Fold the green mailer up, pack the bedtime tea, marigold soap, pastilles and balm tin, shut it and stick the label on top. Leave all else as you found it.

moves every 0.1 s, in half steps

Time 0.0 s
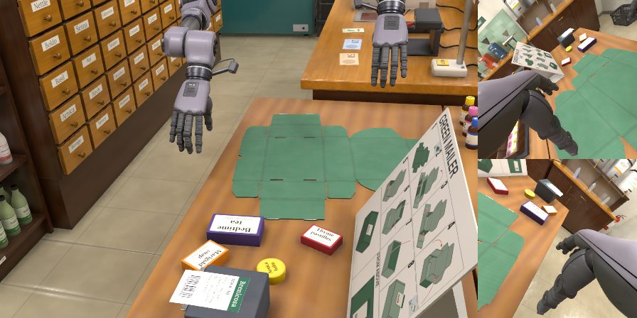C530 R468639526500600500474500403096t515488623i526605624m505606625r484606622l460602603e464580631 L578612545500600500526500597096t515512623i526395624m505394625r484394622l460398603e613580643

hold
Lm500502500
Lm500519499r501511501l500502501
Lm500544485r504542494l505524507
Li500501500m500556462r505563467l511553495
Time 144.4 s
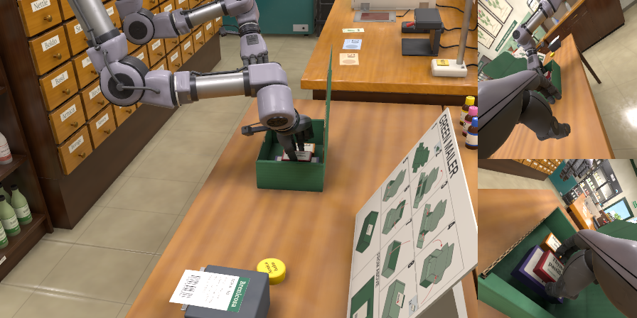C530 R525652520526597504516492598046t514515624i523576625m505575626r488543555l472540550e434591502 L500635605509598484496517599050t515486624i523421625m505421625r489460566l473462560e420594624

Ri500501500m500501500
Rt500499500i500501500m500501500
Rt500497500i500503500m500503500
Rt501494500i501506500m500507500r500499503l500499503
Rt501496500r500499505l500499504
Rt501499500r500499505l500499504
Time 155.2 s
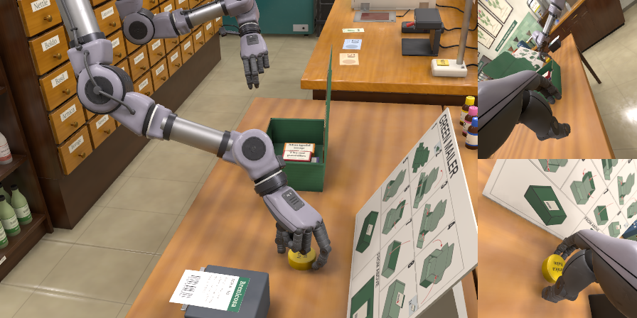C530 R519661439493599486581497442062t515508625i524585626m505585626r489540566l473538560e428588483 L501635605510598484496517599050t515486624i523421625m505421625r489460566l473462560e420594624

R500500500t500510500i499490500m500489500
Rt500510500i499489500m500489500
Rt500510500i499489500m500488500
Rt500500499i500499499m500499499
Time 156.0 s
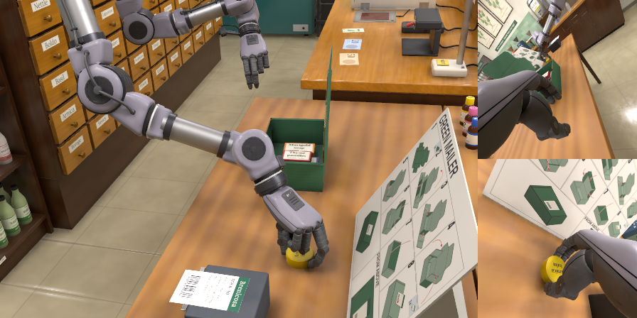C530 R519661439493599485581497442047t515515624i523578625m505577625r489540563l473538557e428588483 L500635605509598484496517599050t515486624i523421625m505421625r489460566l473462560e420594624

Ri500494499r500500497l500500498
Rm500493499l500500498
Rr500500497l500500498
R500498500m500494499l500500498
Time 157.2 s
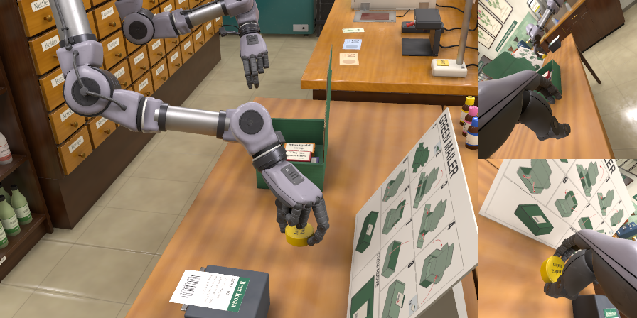C530 R519647439494599485581497442047t515514624i523577626m505576625r488542556l472540551e423588479 L500635605509598484496517599050t515486624i523421625m505421625r489460566l473462560e420594624

R501486502501500502500
R500496500
hold
hold
hold
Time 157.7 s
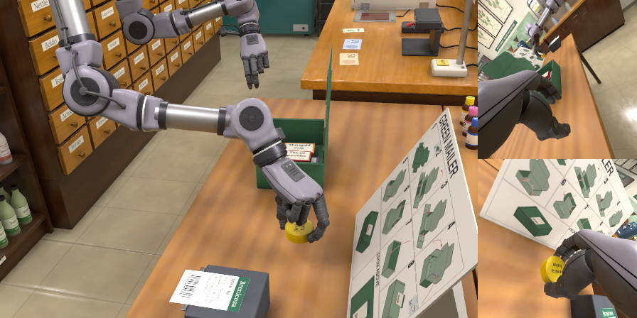C530 R519646439493599486581498442047t515514624i523577626m505576625r488542556l472540551e423587478 L500635605509598484496517599050t515486624i523421625m505421625r489460566l473462560e420594624

hold
hold
R502500499
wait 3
R491496531502486506500
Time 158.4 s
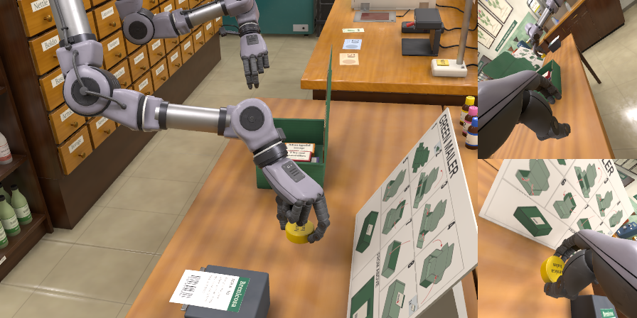C530 R519646439493599486581498442047t515514624i523577626m505576625r488542556l472540551e423587478 L500635605509598484496517599050t515486624i523421625m505421625r489460566l473462560e420594624

R481492563505472514500
R474494590507462520500
R474492608509454523500
R480490613511450522500
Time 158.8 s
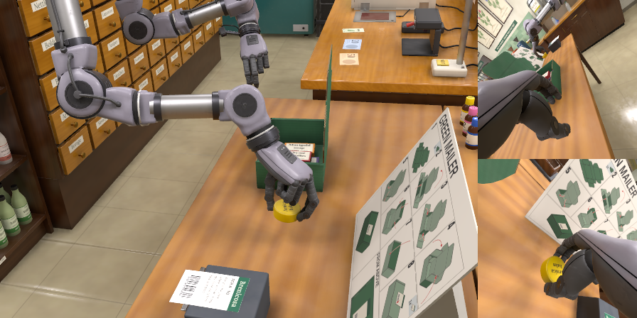C530 R514644457484598487593511466047t515514624i523577626m505576625r488542556l472540551e418590483 L500635605509598484496517599050t515486624i523421625m505421625r489460566l473462560e420594624

R487488615511446522500
R498488610510444517500
R508488610511440512500
R511490608513440508500
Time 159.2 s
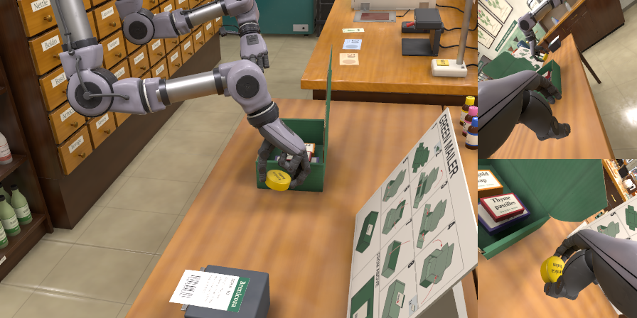C530 R512641481477596485597524509047t515514624i523577626m505576625r488542556l472540551e420593494 L500635605509598484496517599050t515486624i523421625m505421625r489460566l473462560e420594624

R512490605514442505500
R512488602511440502500
R512488602512438496500
R515490600513440493500
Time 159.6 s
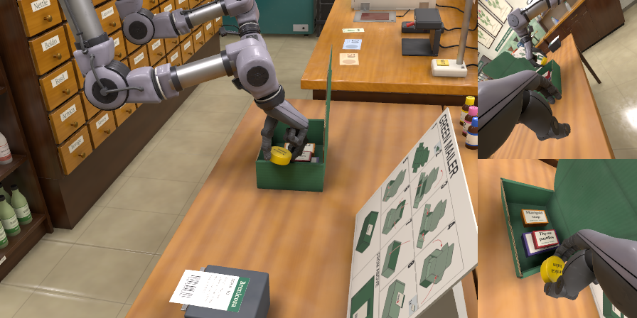C530 R514639504484597484582523552047t515514624i523577626m505576625r488542556l472540551e424594506 L501635605510598484496517599050t515486624i523421625m505421625r489460566l473462560e420594624

R517490596513440491500
R525490593512442486500
R533490587513444483500
R538492584512444482500
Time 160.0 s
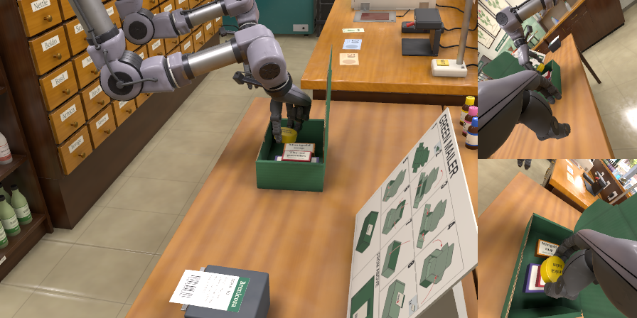C530 R520637524500599488553510584047t515514624i523577626m505576625r488542556l472540551e431593516 L500635605509598484496517599050t515486624i523421625m505421625r489460566l473462560e420594624

R539496578510448480500
R532510565510456483500
R522528548509468489500
R513550525507482493500
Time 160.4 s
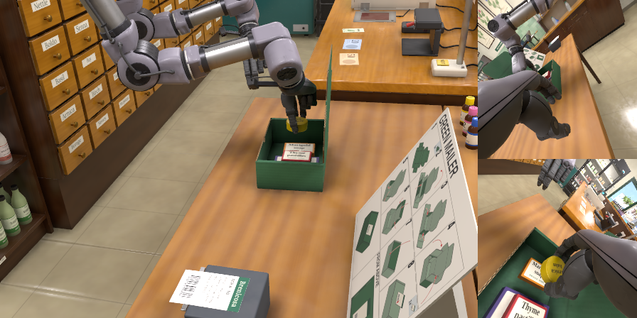C530 R528640539514599498523499597047t515514624i523577626m505576625r488542556l472540551e439590522 L501635605510598484496517599050t515486624i523421625m505421625r489460566l473462560e420594624

R505562511502492496500
R500560500
R500544500
R502526499
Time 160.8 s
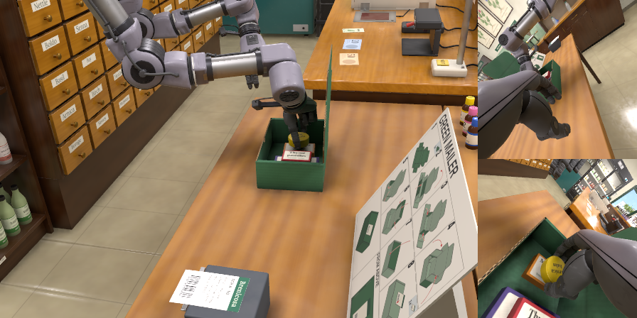C530 R528651541516599499519498598047t515514624i523577626m505576625r488542556l472540551e441589521 L500635605510598484496517599050t515486624i523421625m505421625r489460566l473462560e420594624

R500514500t500508499i500496499m500496499r500501500
R499506498t500503500i500499500m500499500
R499502498t500499500i500501500m500501500r500499500
Rr500499500
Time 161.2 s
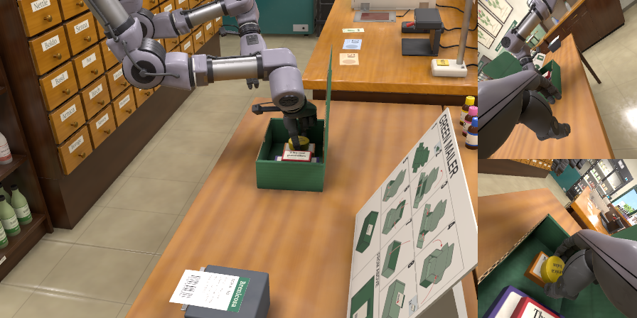C530 R528654541516599499519498598049t515513624i523578626m505577626r488543556l472540551e441589521 L500635605509598484496517599050t515486624i523421625m505421625r489460566l473462560e420594624

Rt500499500i500501500m500501500
Rt500499500i500501500m500501500
Rt500497500i500503500m500503500
Rt500494500i501507500m500508500r500499503l500499502
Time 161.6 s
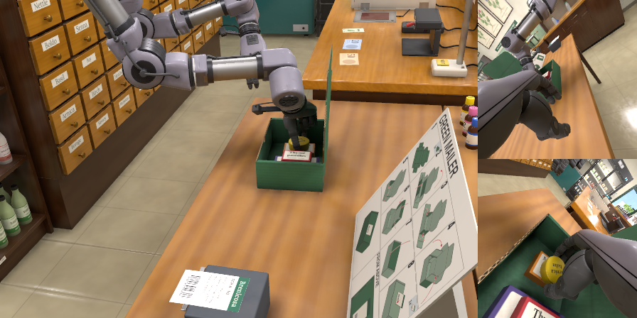C530 R529654541516599499519498598051t515512624i523579626m505578626r488542556l472540551e441589521 L500635605509598484496517599050t515486624i523421625m505421625r489460566l473462560e420594624

Ri501507500m500508500r500499505l500499504
Rt500497500r500500507l500498506
Rr500499506l500499505
Rr500499505l500499504
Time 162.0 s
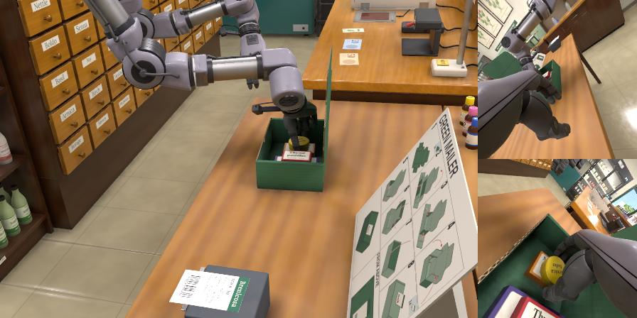C530 R528654541516599499519498598064t515507624i524586626m505586626r489541563l473538557e441589521 L501635605509598484496517599050t515486624i523421625m505421625r489460566l473462560e420594624

hold
Rr500500502l500500502
R500498500t500501500
R500482500
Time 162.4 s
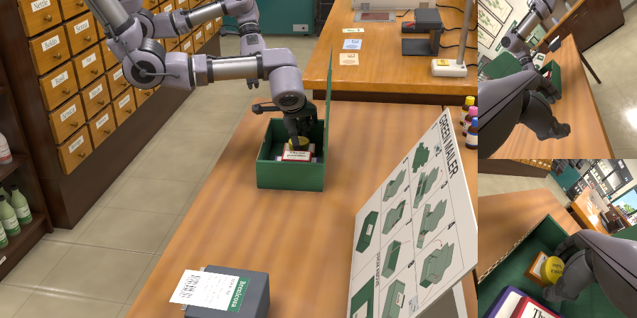C530 R528654541516599499519498598064t515507624i524586626m505586626r489540566l473538559e441589521 L500635605509598484496517599050t515486624i523421625m505421625r489460566l473462560e420594624

R498464501
R497450502504502499500
R490440507509504499500t500501500i500499500m500499500
R474442516518508497500t500505500i500498500m500498500r500500499l500500499
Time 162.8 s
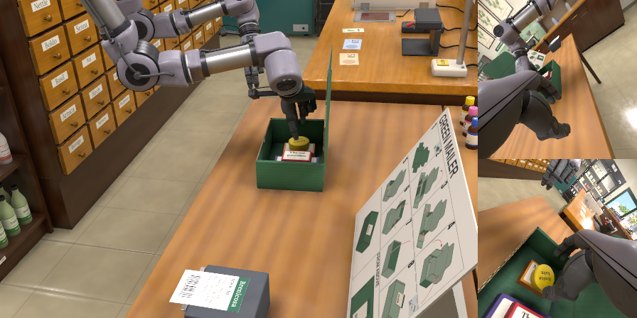C530 R527641542517598503521493597063t515508624i524586626m505586626r489540566l473538560e438590521 L501635605509598484496517599050t515486624i523421625m505421625r489460566l473462560e420594624

R458456528528512495500t500501500i500499500r500500501l500499500
R441476535539516492500m500499500r500500501l500500501
R432488542546520489500t500504500i500498500m500497499r500500499l500500499
R425494547551524488500t500501500i500499500m500498500r500500499l500501500
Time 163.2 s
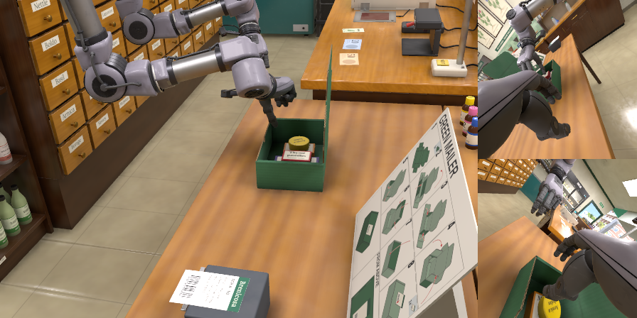C530 R514636551526592529532464587058t515511624i524584626m505583625r489540566l473537559e420595519 L500635605509598484496517598050t515486624i523421625m505421625r489460566l473462560e420594624

R426496548553524489500t500504500i500496500m500495500
R429496546552522490500t500504500i500495500m500495500r500500501
R439496539545518490500m500495500
R455498530534514493500t500500499i500499500m500499500
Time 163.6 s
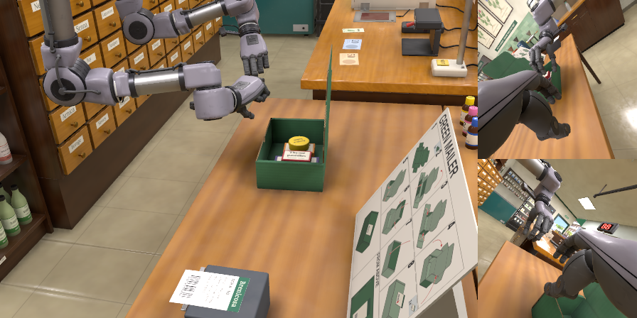C530 R500634561538575554540434564049t515515624i523579626m505578625r489540566l473538560e398595517 L500635605509598484496517599050t515486624i523421625m505421625r489460566l473462560e420594624

R470500519521510495500t500505500i500498500m500497500r500500499l500500499
R485500511510506497500t500501500m500499500r500500499l500499500
hold
Rt499500500i500498500r500500501
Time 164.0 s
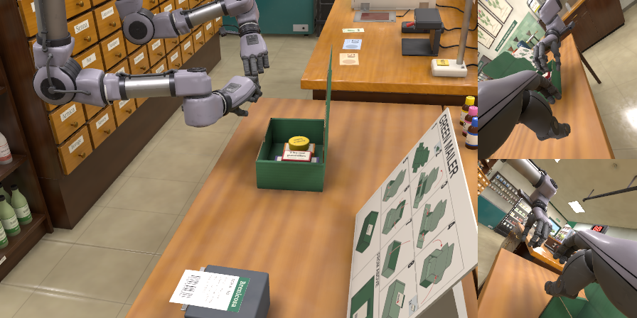C530 R497634563542571557541429557046t515517624i523578626m505577625r489540565l473537559e392594518 L500635605509598484496517599050t515486624i523421625m505421625r489460566l473462560e420594624

Rt500501500i500499500
Rt500501500 B500500499
B502499491
B506497475
B509494458
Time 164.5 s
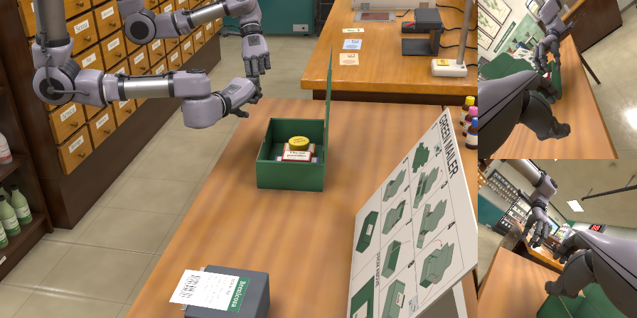C530 R498634560543571556543429556045t515517624i523577626m505577625r489540566l473537560e392594517 L502635601509598483499517599050t515486624i523421625m505421625r489460566l473462560e423594622

B511492445
B513491438
B514491433
B513491437
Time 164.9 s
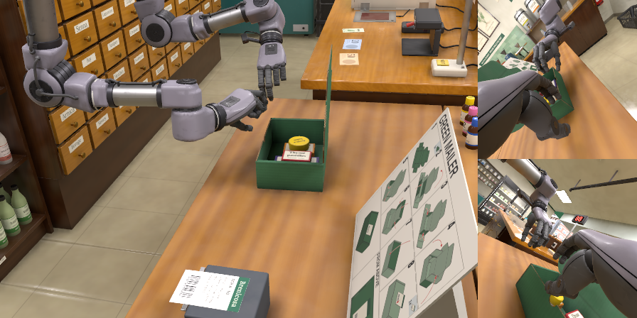C530 R501634540552571548552429549045t515517624i523577626m505577625r489540566l473537560e388594515 L511635580506598482515517597050t515486624i523421625m505421625r489460566l473462560e438594613

B512492443
B509494455
B506496469
B503498486
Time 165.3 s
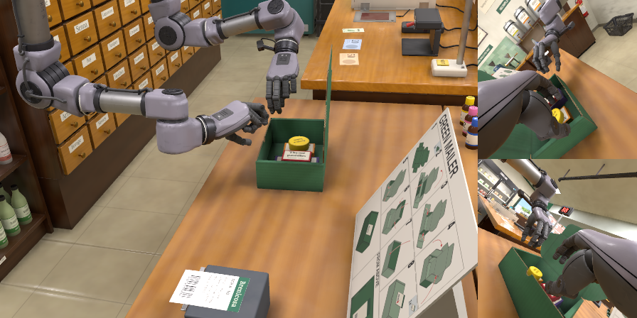C530 R500634519559571539559429539045t515517624i523577626m505577625r489540566l473537560e385594514 L517635557503598482531517594050t515486624i523421625m505421625r489460566l473462560e448594604

hold
hold
hold
hold
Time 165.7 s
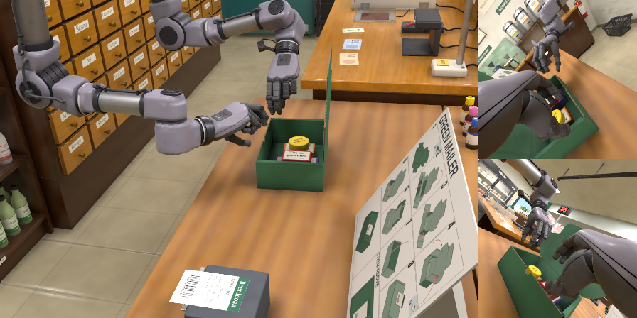C530 R499634519559571539559429539045t515517624i523577626m505577625r489540566l473537560e385594514 L517635557503598481531517593050t515486624i523421625m505421625r489460566l473462560e448594603

R497518500 L507476503495486506500t500498500i500501500m500501500
R494536502500502500500 L512452506489470513500t500495500i500505500m500505500
R495548504 L514434509487460519500
R497556502 L517420510482452523500t500495500i500505500m500505500
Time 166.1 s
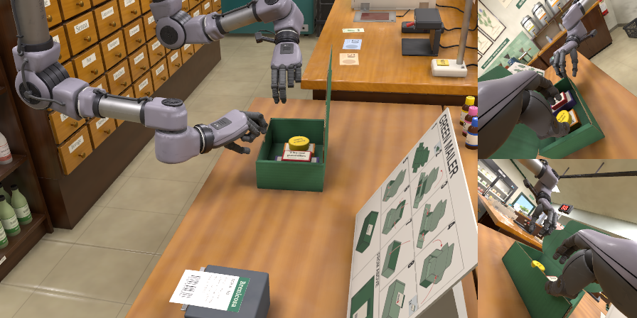C530 R499641519559571538559429538045t515517624i523577626m505577625r489540566l473537560e386594512 L519626558499597476511524596042t515482624i523424625m505425625r489460566l473462560e448594610

R500548500 L520414510480448524500t500499500i500501500m500501500
R500536500 L518416512480450524500t501490498i500504499m500505499r500500499l500500499
R499528498 L520416510480448524500t500499500i500501500m500501500r500500499l500501500
R500522500 L521416509480448524500t500497500i500501500m500502500
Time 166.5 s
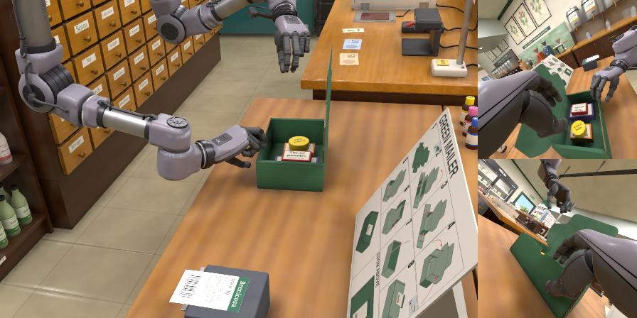C530 R499649519560571538559429538045t515517624i523577626m505577625r489540566l473537560e389595509 L523607560494592461469536588032t515475624i523428625m505429625r489460566l473462559e446594623

R500518500 L530420503482450523500t501486497i499507499m500507498r500500498l500500498
R498516501i500497500 L539432496484454522500t500501500i500500501m500500501r500500501l500499500
L554442486484458519500i500500501m500499501
Ri499492500 L564454479486464515500i500497501l500500501
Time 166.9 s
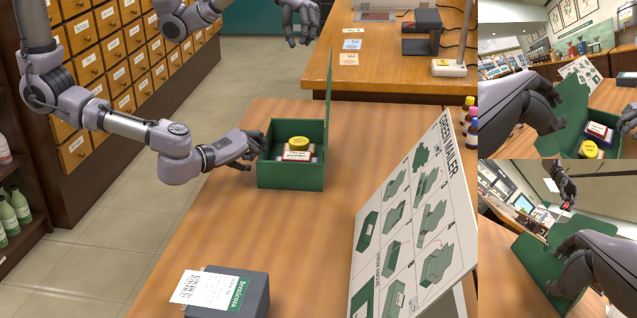C530 R499651519560570539558428538048t515517624i524583625m505578626r489540566l473537560e389595508 L532592558496585447436538566029t515474624i523429626m505430625r489460566l473462559e448593622

Ri499491500 L570458474488466514500
Ri499490499 L567466474491468514500m500499500
Ri499489499m500498499 L557480469493474515500
R500510503i499488499m500497499 L538498470497482512500
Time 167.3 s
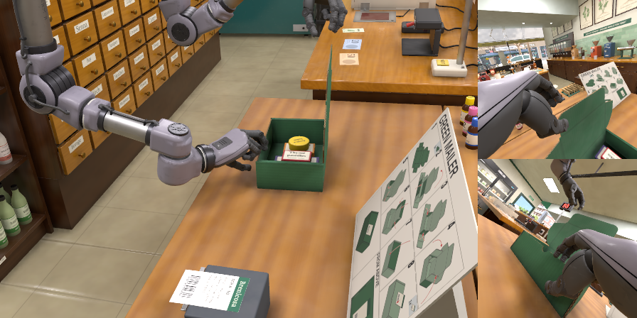C530 R499651519561569539558428538047t515517624i524582625m505578625r489540566l473537560e389595508 L546584552499580440419534547034t515478624i523429626m505429626r489460566l473462559e456592608

Ri499487499 L521510475499488508500
Ri499487499m500498500 L506516484501494504500
Ri499486499 L499510491
Ri499485499m500498500 L498504497
